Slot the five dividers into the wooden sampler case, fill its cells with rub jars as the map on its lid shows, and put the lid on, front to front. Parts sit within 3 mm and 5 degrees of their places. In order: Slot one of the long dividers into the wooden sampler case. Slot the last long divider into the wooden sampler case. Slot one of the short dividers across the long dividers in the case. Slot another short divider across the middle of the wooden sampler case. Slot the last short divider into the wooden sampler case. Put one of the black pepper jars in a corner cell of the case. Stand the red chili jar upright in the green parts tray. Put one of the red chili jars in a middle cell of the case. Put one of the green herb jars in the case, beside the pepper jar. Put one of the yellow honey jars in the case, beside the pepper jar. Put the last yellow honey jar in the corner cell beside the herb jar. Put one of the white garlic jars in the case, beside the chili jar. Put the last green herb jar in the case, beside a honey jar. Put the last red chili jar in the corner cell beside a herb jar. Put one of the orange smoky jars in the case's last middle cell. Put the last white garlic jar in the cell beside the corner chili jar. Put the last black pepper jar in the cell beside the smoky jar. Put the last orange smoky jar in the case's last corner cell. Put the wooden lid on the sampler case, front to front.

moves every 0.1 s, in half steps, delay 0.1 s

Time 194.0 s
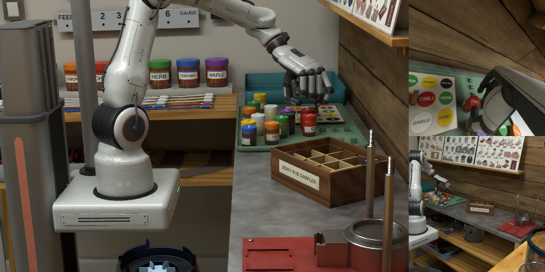C515 R570611723505600496579494439025t523534654i524599656m509562605r486557594l470555585e462518677

hold
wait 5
R498498500
hold
hold
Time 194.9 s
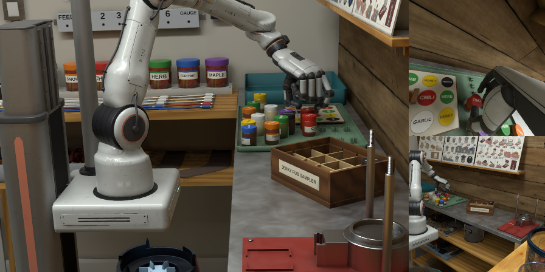C515 R570612723505600496579494439025t523534654i524599656m509562605r486557594l470555585e462518677

hold
R498500498t501506500i500496500
R498502498
Ri500496500
Rt500498500i501496500
Rt500500499i501497499
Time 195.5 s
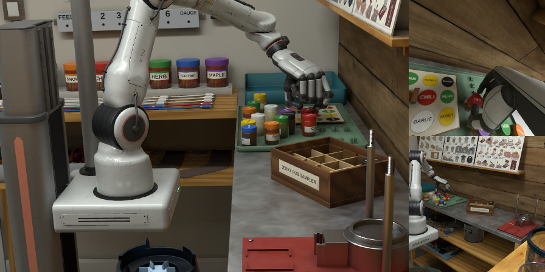C515 R570613723505600496579494439019t524539654i524596656m509562605r486557594l470555585e462518677

Rt500508497i501491496m500500496r500500496l501501497
Rt501516495i502486494l501501496
Rt502518494i503484493m500500495r500500496
R500496498t502520493i503482493m500500495r500500496l501501496
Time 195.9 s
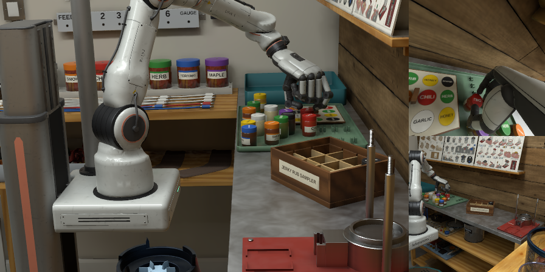C515 R570613723505600496579494439019t524538654i524594656m509562602r486557590l470556581e462518677

R500496498t502520493i503481492r500500496
R498494498t502521492i503480491m500500496r500500496l501501497
R498492498m500500496r500501496l500501497
R498484500t502522491i504479490m500500496r500501496l500501497
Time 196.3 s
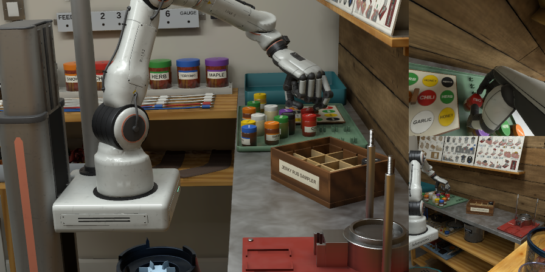C515 R570612723505600496579494439018t525539655i524594657m509562597r486557586l470557578e462518677

R498474500m500500496r500501496l500501497
R498454498m500500496r499501496l500501497
R499434496
R498420488m500501497r499502498l500501498
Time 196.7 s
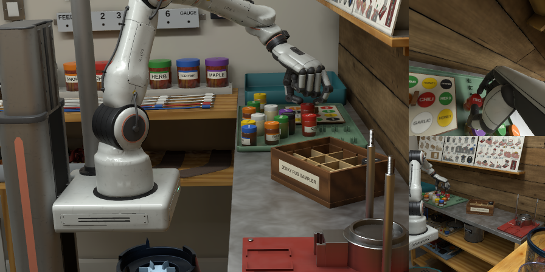C515 R570607723505600496579494439018t525539655i524594657m509562592r486558582l470559574e461517676

R498422471
R497446441
R497470415502500500500
R494488401
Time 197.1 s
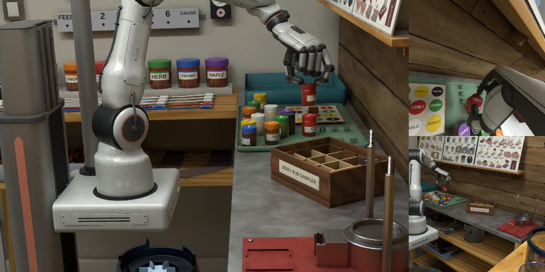C515 R570591714505600497579494439019t525539655i524594657m509563589r486560580l469560572e454514668

R495494395
R495498393500502500500
R495498395
R495498395500500500500
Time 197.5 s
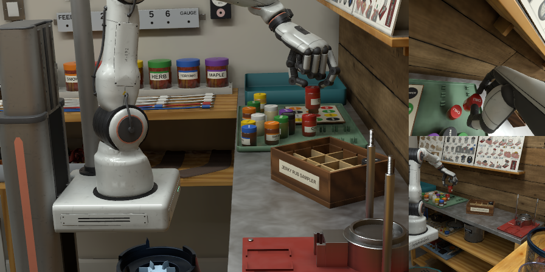C515 R569591694505600498579495439019t525539655i524594657m509563589r486560580l469560572e447513662

R493498396
R493498394500502498500
R495498395500502498500
R495498395
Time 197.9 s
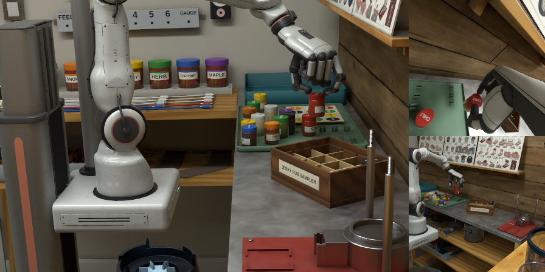C515 R568591669505600500579496439019t525539655i524594657m509563589r486560580l469560572e437512657

R495498397
R495498395500502498500
R495498395
R495498395
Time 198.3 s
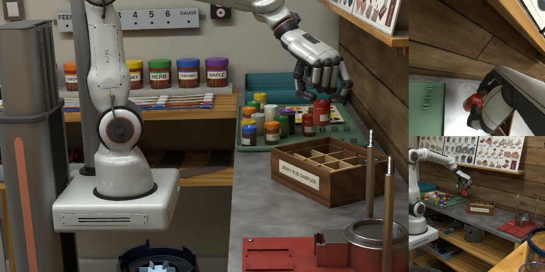C515 R568591646505600501579497438019t525539655i524594657m509563589r486560580l469560572e433513657

R497498397498500500500
R497498397500500500500
R495498397
R495498399
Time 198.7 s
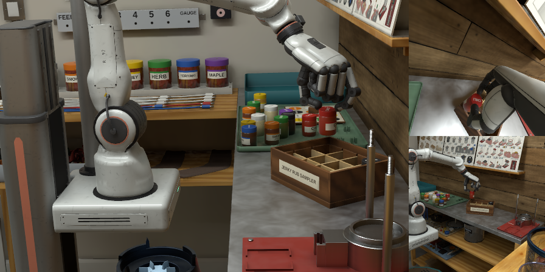C515 R567591623505600502579498439019t525539655i524594657m509563589r486560580l469560572e435512658

R496498403498502498500
R497500413
R497500425
R499498441500500498500
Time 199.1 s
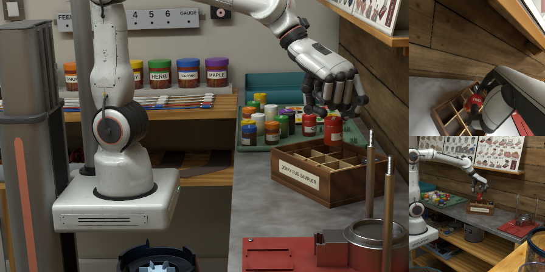C515 R567591603505600502579497438019t525539655i524594657m509563589r486560580l469560572e440512657

R498502455
R498504471
R498506486
hold
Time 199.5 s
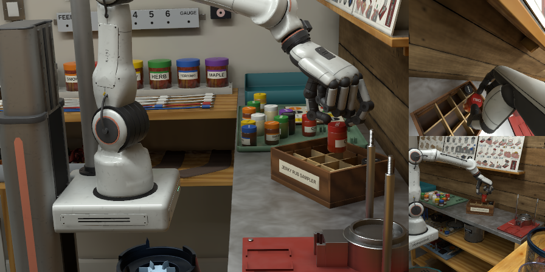C515 R567591595506600503579498438019t525539655i524594657m509563589r486560580l469560572e442512656

hold
hold
R500498500
hold
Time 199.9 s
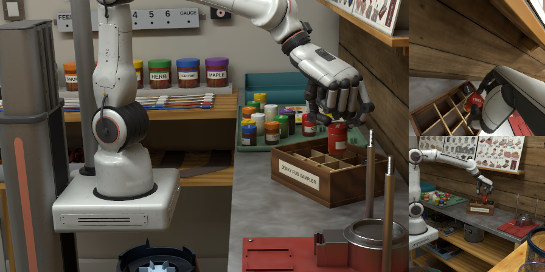C515 R567592594506600502579497438019t525539655i524594657m509563589r486560580l469560572e442512655

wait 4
R498500502
hold
hold
hold
R500506502496500501500
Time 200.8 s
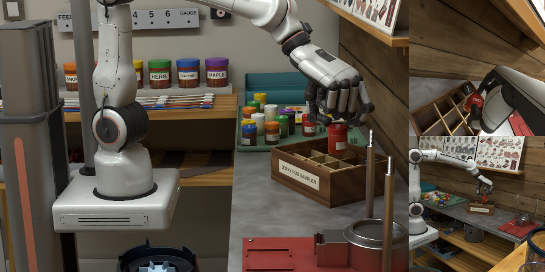C515 R567592594506600502579497438019t525539655i524594657m509563589r486560580l469560572e442512656

R499518504494500501500
R499534504494500501500
R498544502496500501500
R498550502498500502500
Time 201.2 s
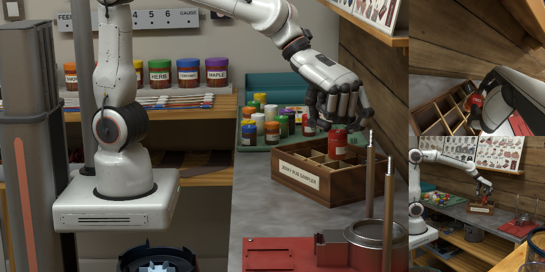C515 R567598595505600499579496438019t525539655i524594657m509563589r486560580l469560572e443512655

R498550500
R500544500498500500500
R498536500
R498522502
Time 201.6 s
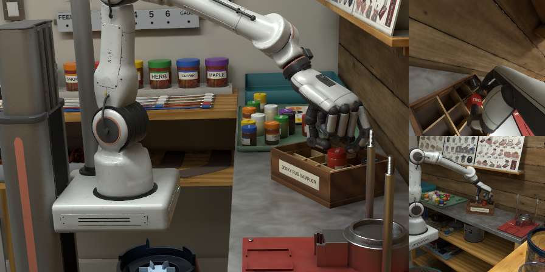C515 R567607595504600498579496438019t525539655i524594657m509563589r486560580l469560572e446513654

R498514500
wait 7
Rt501511496i502489496
Rt501500500i500499500
Rt500499500i500501500
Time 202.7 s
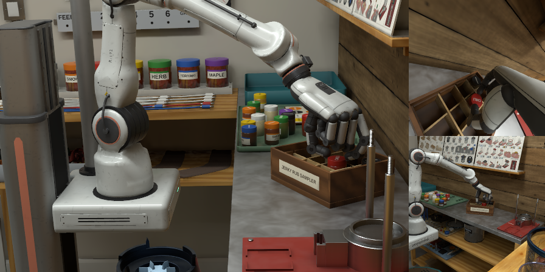C515 R567610595504600498579495438019t525539655i524594657m509563589r486560580l469560572e446513654

Rt500498500i500502500
Rt499498500
hold
R498492500
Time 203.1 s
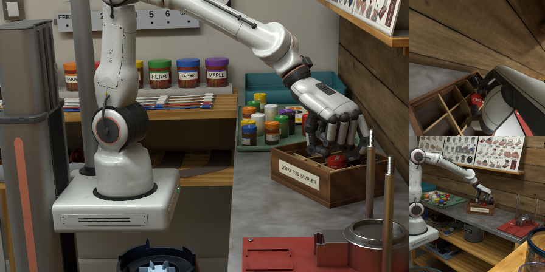C515 R567611595504600498579495438022t525537655i524596657m509563589r486560580l469560572e447513654

R498482500m500499505r500498503l500499502
R497464506m500498509r501496505l501497507
R496446516m500498510r500498509l500498505
R491444541500496500500m500500509r500499506l501498507
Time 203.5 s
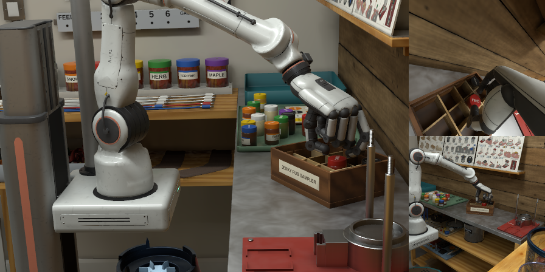C515 R566606595504600497578495438022t524536655i524596657m509561596r486557584l469557576e443512655

R485462573500492500500m500501507r500499505l501499506
R480482594500492500500t500501499m500501505r500500503
R477494604502490500500r500500503
R477500606502490502500r500500503l500499502
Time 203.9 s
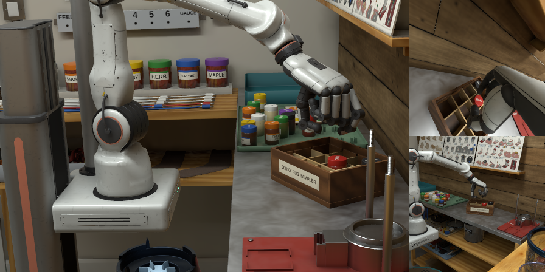C515 R564599609505600497581494442022t524536655i524596657m509562604r486556590l470556583e435512659

R477502606502490502500m500500501r500500503
R479500604502490500500r500501502
R479500604502490500500
R477502604504490502500
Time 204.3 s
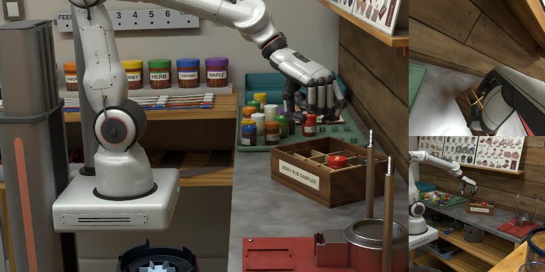C515 R559598632506600496585493448021t524537654i524596657m509562605r486556593l469555585e424514659

R477502606504490502500
R479502606502490502500
R479500606502490502500
R479500604504490502500
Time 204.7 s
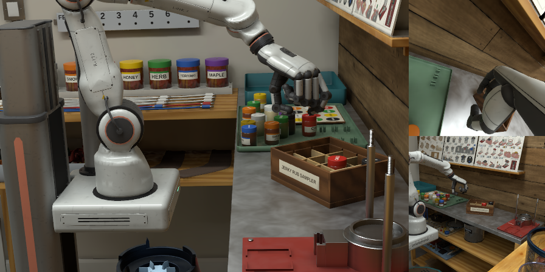C515 R553598657506600496589493454021t524537654i524596657m509562605r486557594l469555585e417515653

R479502606504490502500
R479502606504490502500
R479502604504490502500
R479502604504488502500
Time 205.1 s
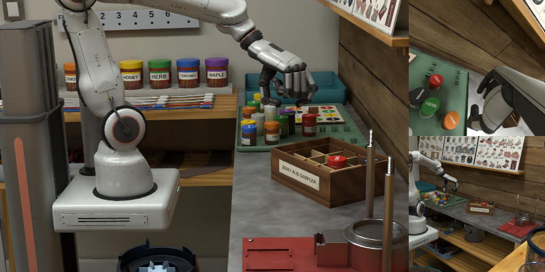C515 R548598680506600497591493460021t524537654i524596657m509562605r486557594l469555585e420515648

R479502604504488502500
R479500604502490500500
R479500606502490500500
R479500606504490502500
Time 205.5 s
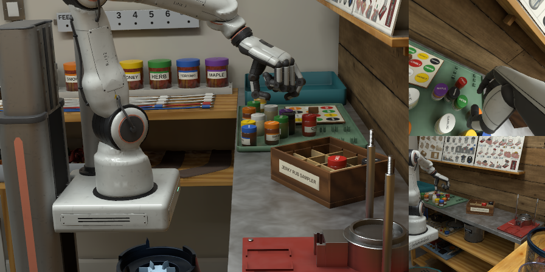C515 R543598703507600497594493467021t524537654i524596657m509562605r486557594l469555585e428513648

R479502604504490502500
R479502604502490502500
R479500604502490502500
R479500604504490502500
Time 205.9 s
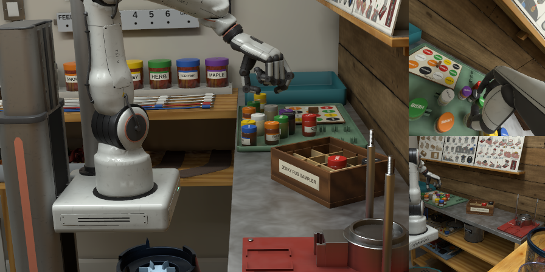C515 R539598726507600497596493473021t524537654i524596657m509562605r486557594l469555585e437512655

R479500602504488501500
R480504594502490500500
R482508582502492502500
R486516563502494502500
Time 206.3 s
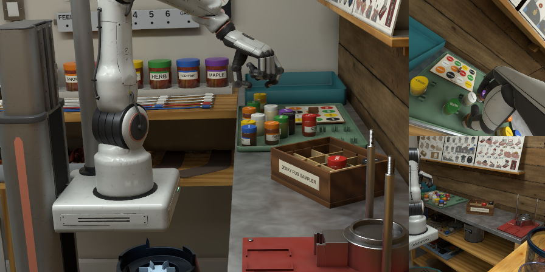C515 R534599747507600498598493480021t524537654i524596657m509562605r486557594l469555585e444513666

R491526539
R496528518504496501500
R499522506
R500512500502500500500
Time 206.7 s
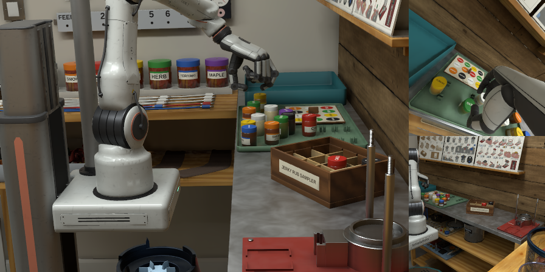C515 R532604755506600498598494483021t524537654i524596657m509562605r486557594l469555585e446513670

R500504498
hold
hold
hold
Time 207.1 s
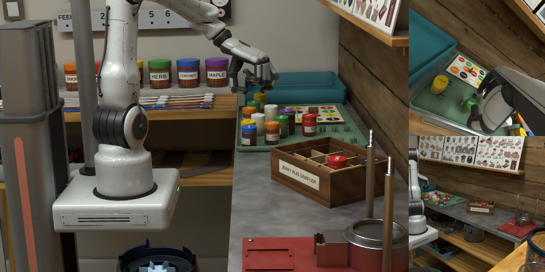C515 R532605755506600499598494483021t524537654i524596657m509562605r486557594l469555585e446513670

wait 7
R499508496t499497500i499503499
R499516496
R498526498i499502500
R498530500
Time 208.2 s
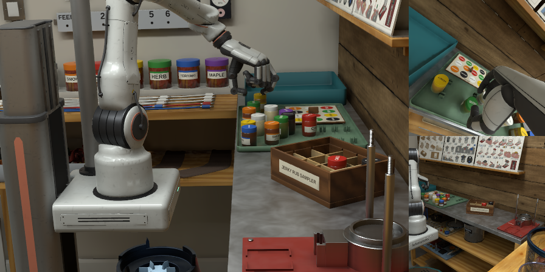C515 R532608755506600499598494482025t523535654i524599656m509562605r486557594l469555585e446514671

R498524498
R498512498
R498504498
hold
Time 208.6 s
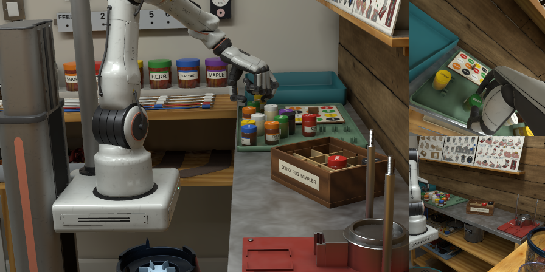C515 R532612755506600499598494483025t523534654i523599657m509562605r486557594l469555585e447514672

hold
hold
R500500498t501507501i501495500
R500502498
Rt501506500i501495500
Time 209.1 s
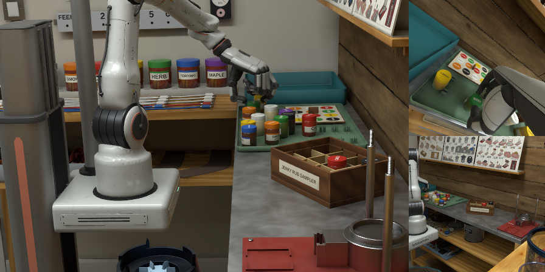C515 R532613755506600499598494483019t524539655i524596657m509562605r486557594l469555585e447514672

Rt500498500i500499500
Rt500501498i500496498m500500499r500500499l501501499
Rm500500497r500500497l501501497
Rt500503499i500496499m500500496
Rt500504499r500501497l500500497
